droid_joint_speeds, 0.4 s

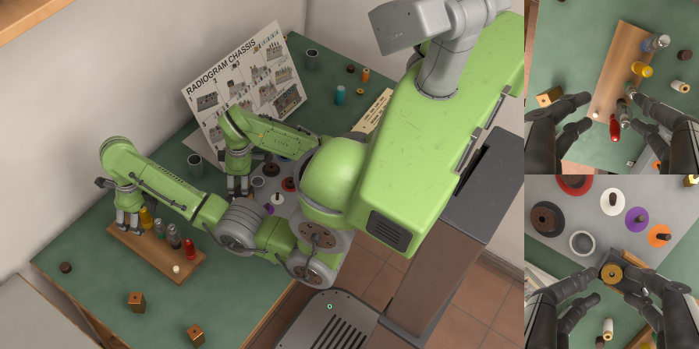R joints -30 -5 46 70 122 145 28, 447 13 124, 0 0 -100, -56 83 0, 31, tips 19 -23 146, 18 24 146, -18 23 146, -18 -23 146. L joints 10 2 68 39 127 139 -134, 551 282 184, 0 -1 -100, 33 -94 0, 50, tips 18 33 147, 18 -33 147, -18 -33 147, -18 33 147. Torso joints 823. Base. Camera -115 659 1341, 35 -47 -81, -79 -61 1

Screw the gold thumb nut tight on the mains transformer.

[-0.07, -0.23, 0.35, -0.20, 0.13, -0.18, -1.83, 0.75, 0.000, 0.000, 0.000, 0.000, 0.000, 0.000, 0.000, 0.000, 0.000, 0.000, 0.000, 0.000, 0.00, 0.00, 0.00, 0.00, 0.00, 0.00, 0.00, 0.60, 0.000, 0.000, 0.000, 0.000, 0.000, 0.000, 0.000, 0.000, 0.000, 0.000, 0.000, 0.000, 0.000, 0.000, 0.000, 0.000]
